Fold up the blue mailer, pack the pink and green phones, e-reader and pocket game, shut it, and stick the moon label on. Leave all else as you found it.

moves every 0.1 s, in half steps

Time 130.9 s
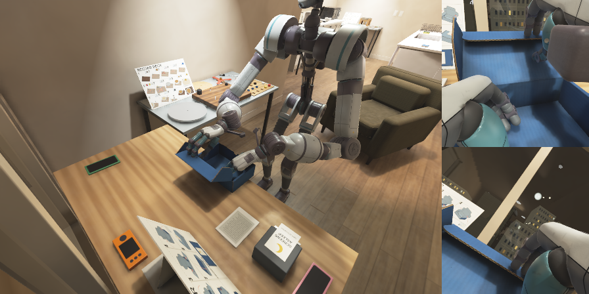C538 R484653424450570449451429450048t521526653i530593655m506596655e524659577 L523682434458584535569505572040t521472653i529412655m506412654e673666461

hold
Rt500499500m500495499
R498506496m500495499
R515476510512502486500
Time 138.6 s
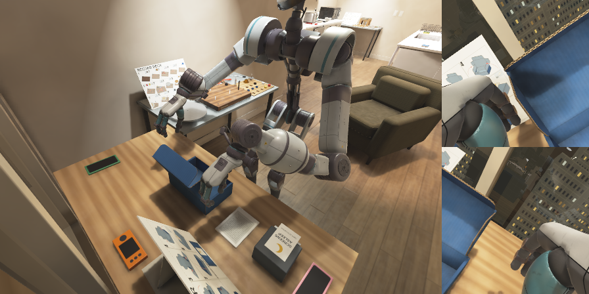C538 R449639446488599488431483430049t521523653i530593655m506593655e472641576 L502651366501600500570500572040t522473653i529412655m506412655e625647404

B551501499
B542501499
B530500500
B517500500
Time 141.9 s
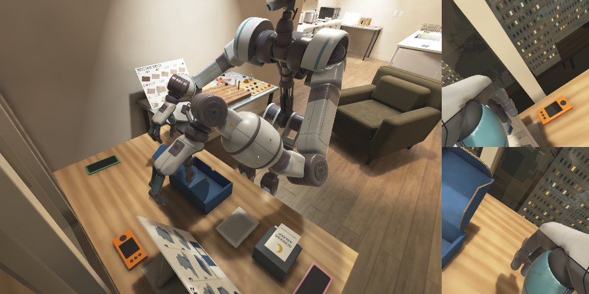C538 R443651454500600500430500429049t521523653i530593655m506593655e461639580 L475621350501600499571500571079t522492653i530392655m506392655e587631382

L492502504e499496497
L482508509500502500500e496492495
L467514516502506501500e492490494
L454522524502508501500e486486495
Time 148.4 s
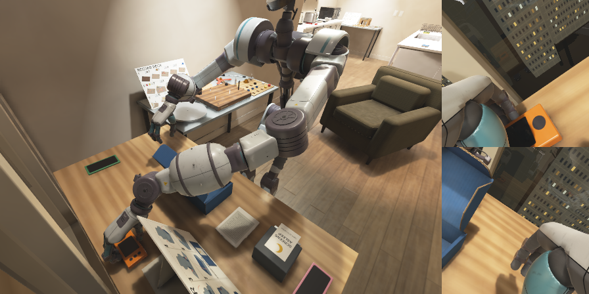C538 R443651454500600500430500429049t521523653i530593655m506593655e461639580 L432680336501600498571501570059t522482653i530402655m506402655e557586375

L500478500
hold
L500494500
L500498500
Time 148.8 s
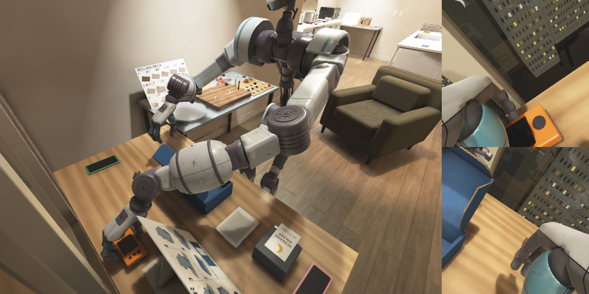C538 R443651454500600500430500429049t521523653i530593655m506593655e461639580 L432678336501600498571501570059t522482653i530402655m506402655e558585374

hold
L500490500
L500446500
L501396503e520440475
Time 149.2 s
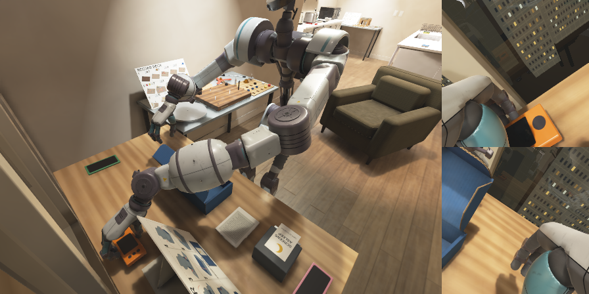C538 R443651454500600500430500429049t521523653i530593655m506593655e461639580 L432674336501600498571501570059t522482653i530402655m506402655e559583373

L510370514e532420468
L524376529e542422468
L535384544e552428468
L543392557e556432468
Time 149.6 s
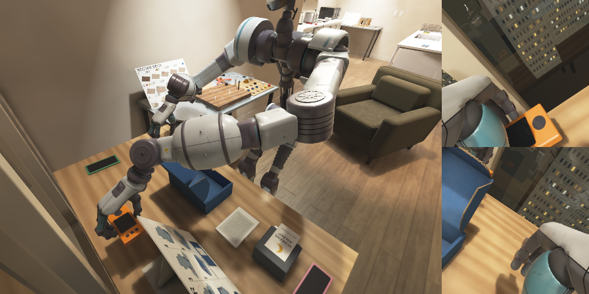C538 R443651454500600500430500429049t521523653i530593655m506593655e461639581 L436648341500600497571502570059t522482653i530402655m506402655e568567366

L549398563e555436473
L552398565e554436479
L551394567503498499500e550436484
L551398567e545440487
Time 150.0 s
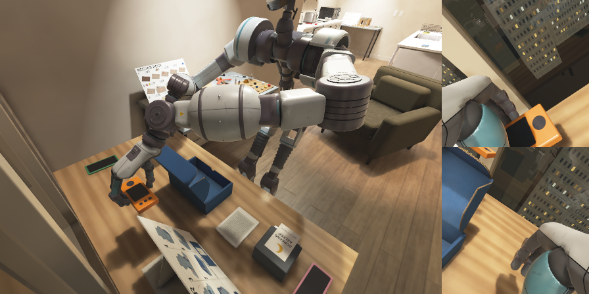C538 R443651454500600500430500429049t521523653i530593655m506593655e461639580 L445629352500600497571503570059t522482653i530402655m506402655e580553361

L551400567e543444491
L551400567502500497500e539440496
L556412573e538446497
L564432583e538454497
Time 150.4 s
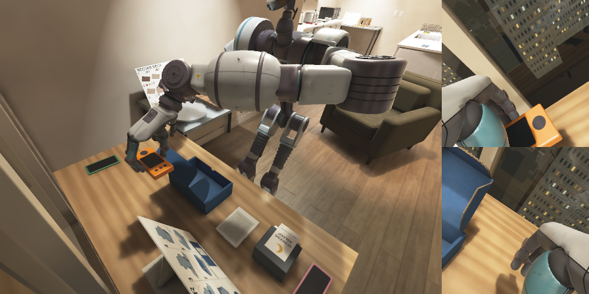C538 R443651454500600500430500429049t521523653i530593655m506593655e461639581 L458606368500600497571502571059t522482653i530402655m506402655e589541359

L573476592e535478495
L573514594502498497500e529498493
L572548593e519512494
L568566588e512522494
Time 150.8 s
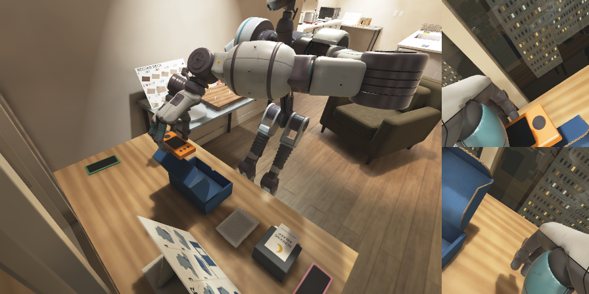C538 R443651454500600500430500429049t521523653i530593655m506593655e461639581 L471605385500600497570502571059t522482653i530402655m506402655e596540358

L566574587t502461490m501515496e507528493
L566576587501500498500e498528496
L564576583e492532497
L558584574e483542500
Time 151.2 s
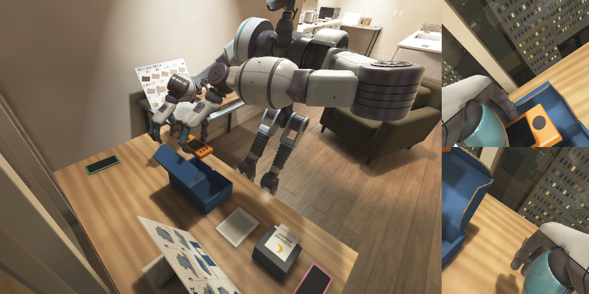C538 R443651454500600500430500429049t521523653i530593655m506593655e461639580 L487622405500600497570502572059t522482653i530402655m506401655e597546357

L540604552e478556500
L521620529e478568500
L509628511e479576502
L503618502e482572505
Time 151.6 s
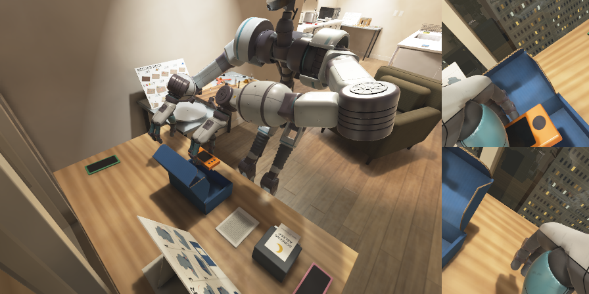C538 R443651454500600500430500429049t521523653i530593655m506593655e461639580 L493646413501600497570501572059t522481653i530402655m506401655e592560357

L502576501e491548503
L500526500e496516502
hold
hold
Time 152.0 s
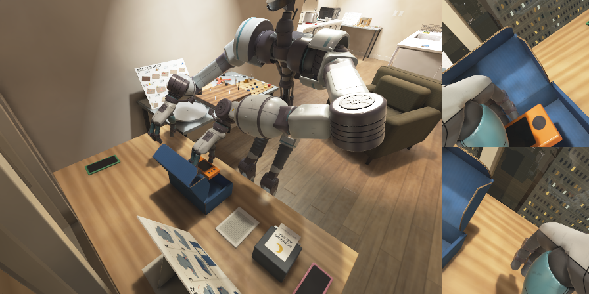C538 R443651454500600500430500429049t521523653i530593655m506593655e461639580 L493656413501600498570501572059t522481653i530402655m506401655e591566357

hold
hold
L487516486
L478536475
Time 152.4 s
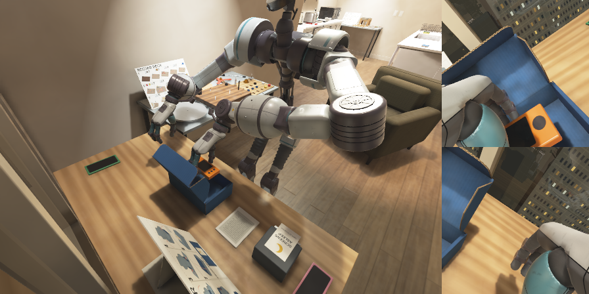C538 R443651454500600500430500429049t521523653i530593655m506593655e461639580 L492657412501600498570501572059t522481653i530402655m506401655e591566357

L480550476
L486554485e488526506
L495558494
L498558499
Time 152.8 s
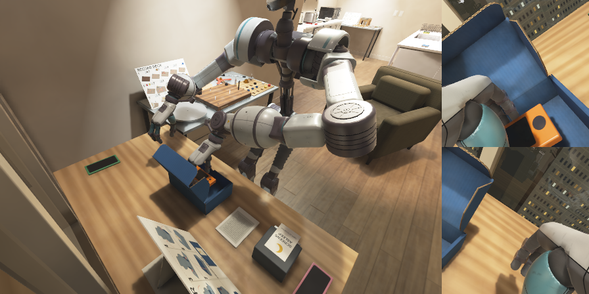C538 R443651454500600500430500429049t521523653i530593655m506593655e461639580 L489667408501600498570501572059t522481653i530402655m506401655e589572358

L503560502e493538507
L500554500e490532508
L500544500e494526505
L500534500e497522505
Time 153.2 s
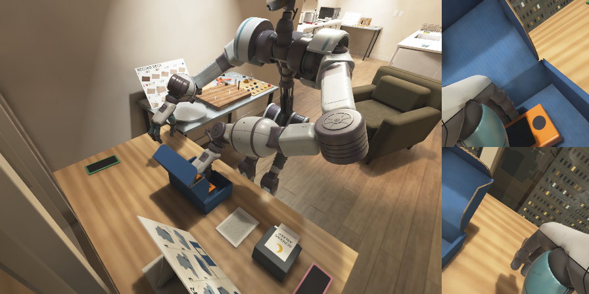C538 R443651454500600500430500429049t521523653i530593655m506593655e461639580 L489679408501600498570501572059t522481653i530402655m506401655e587579359

L500516500
hold
hold
hold
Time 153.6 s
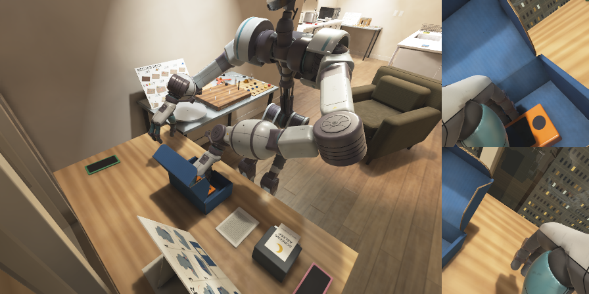C538 R443651454500600500430500429049t521523653i530593655m506593655e461639580 L489683408501600498570501572059t522481653i530402655m506401655e587581360

L500502500t502471494i499519497m500512497
Lt500490499i500506499m500504499
Lt500501500i500499500m500499500
hold
Li500499500m500499500
Lt500500499
Lt500502500i500497500m500497500
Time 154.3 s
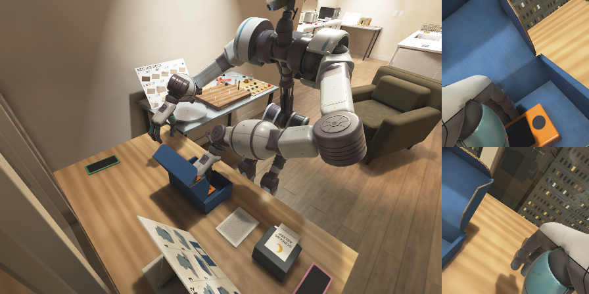C538 R443651454500600500430500429049t521523653i530593655m506593655e461639580 L489683409501600498570501572065t522484653i530399655m506399655e587581360

Lt500507500i500494500m500493500
Li500493500
Lt500503500i500497500m500498500
Li500501500m500502500
Lt500499500i500503500
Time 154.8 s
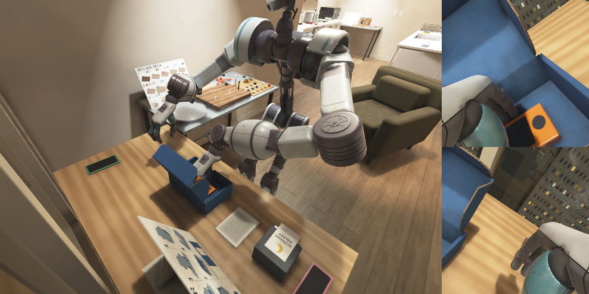C538 R443651454500600500430500429049t521523653i530593655m506593655e461639580 L489683409501600498570501572074t522490653i530395655m506395655e587581360

Lt500499500
Lt500499500
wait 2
Re489486505
Re471462514
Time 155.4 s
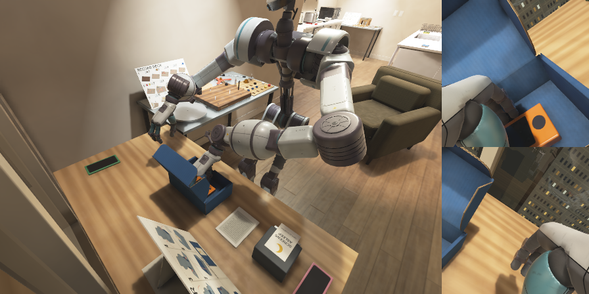C538 R443651454500600500430500429049t521523653i530593655m506593655e460638581 L489683409501600498570501572073t522489653i530396655m506395655e587581360

Re459442520
Re459436520
Re463436518
Re464436517
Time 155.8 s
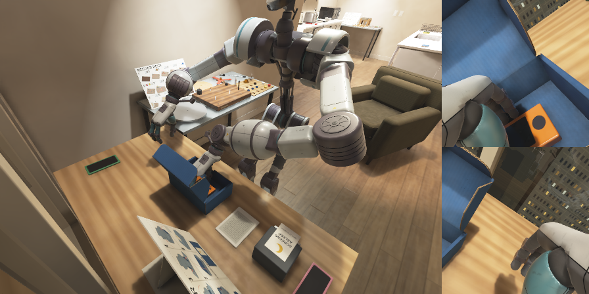C538 R443651454499600500430500429049t521523653i530593655m506593655e452626585 L489683409501600498570501572073t522489653i530396655m506395655e587581360

Re466438513
R500500500e470440511
Re473442508
R500498500500498500500e475444507
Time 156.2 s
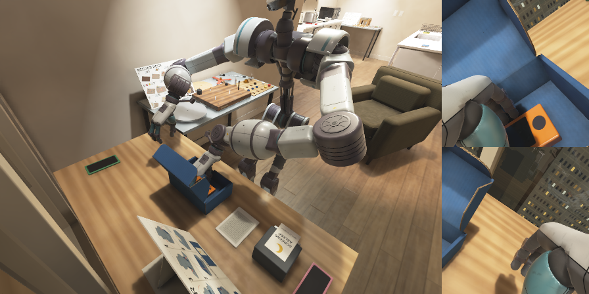C538 R443651454499600500430500429049t521523653i530593655m506593655e445613587 L489683408501600498570501572073t522489653i530396655m506395655e587581360

R500500500e477448506
Re479448502
Re483456503
hold
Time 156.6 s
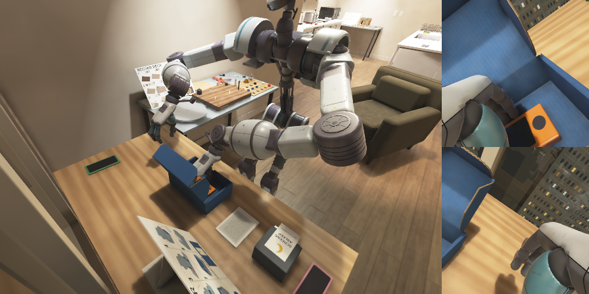C538 R443651454499600500430500428049t521523653i530593655m506593655e441603587 L489683408501600498570501572073t522489653i530396655m506395655e587581360

hold
hold
hold
R456506494500526500500t500497500i500502500m500503500 L502448501
R411510487500552500500t500494500i500506500m500506500e494522457 L505396503e512438486
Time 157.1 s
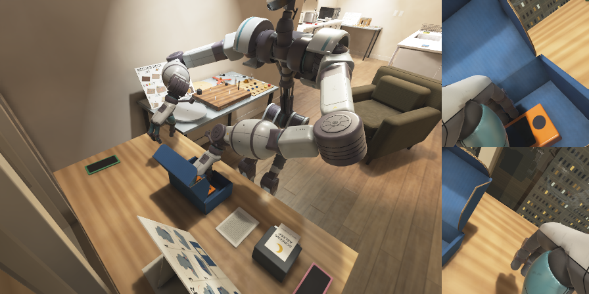C538 R442651454500600500429500429050t521523653i530593655m506593655e441603586 L489682409501600498570501572073t522489653i530396655m506395655e588580359

R392512484501564498500t500492500i500508500m500508500e490526440 L512374511e515422486
R390514483502566501500e492528431 L529390515e525434488
R390512483503566502500 L558424487e566452482
R392510484502564504500 L581460449501500498500e611468477
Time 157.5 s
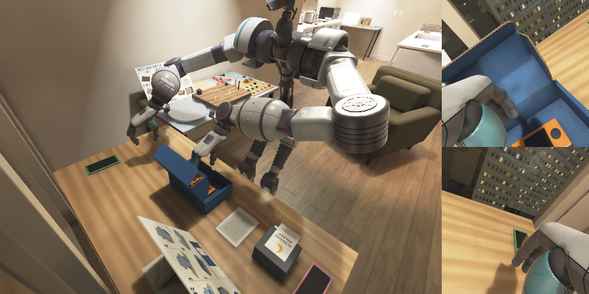C538 R416654451501600500403501474065t521515653i530601655m506601655e439608573 L495657409500600497570502572073t522489653i530396655m506395655e596566356

R394512480502564504500 L595486422503500499500e637478481
R393510479502564504500 L595492412e650480487
R392512481503566502500 L593498411503500499500e652486498
R389512484505566503500 L590498412e650490509
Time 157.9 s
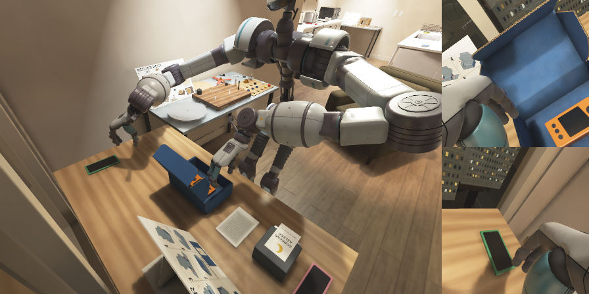C538 R397656448502600501401502514066t521515653i530601655m506601655e438613555 L512655394500600499570501571073t522489653i530396655m506395655e626562353

R389512484504564505500 L585492408503498499500e644488517
R392518484504564505500 L581488408e637490524
R399526484502560504500 L570484405502500501500e620490530
R407536484502556504500 L558480406e596488530
